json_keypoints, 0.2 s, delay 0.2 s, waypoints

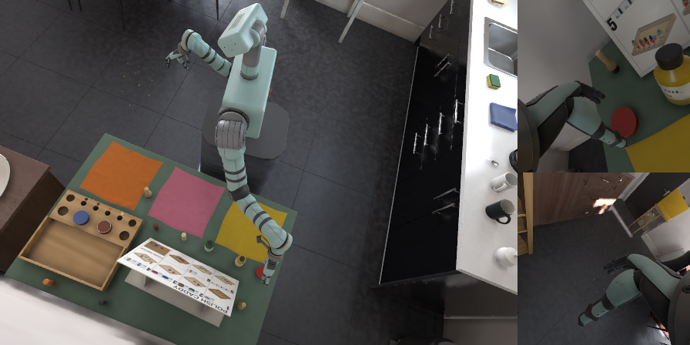R 378 -252 921, -16 0 -99, 99 0 -16, 81, tips 13 -10 103, 18 89 104, 3 90 105. L -241 627 861, 0 0 -100, 3 -100 0, 77, tips 12 5 104, 18 -85 106, 3 -84 106. Base. Camera 4 854 2214, -9 -44 -89, -97 -17 19
{"right": {"points": [396.6, -252.2, 1039.9, 328.1, -252.3, 929.2, 427.5, -252.4, 913.5], "thumb": [12.6, -10.3, 103.3], "index": [17.8, 89.0, 104.3], "middle": [3.4, 89.6, 105.3]}, "left": {"points": [-241.2, 627.5, 981.0, -240.0, 578.7, 861.0, -242.4, 676.0, 860.9], "thumb": [12.4, 5.4, 104.5], "index": [18.1, -84.8, 105.5], "middle": [3.0, -84.3, 105.5]}, "base": [0.0, 0.0, 0.000]}

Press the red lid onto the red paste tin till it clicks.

{"right": {"points": [396.4, -251.8, 1040.0, 328.2, -251.9, 929.1, 427.6, -252.0, 913.6]}, "left": {"points": [-241.3, 627.7, 977.6, -240.2, 583.3, 857.7, -242.4, 671.7, 857.5], "thumb": [12.4, 0.6, 104.5], "index": [18.1, -81.0, 105.5], "middle": [3.0, -80.3, 105.5]}}
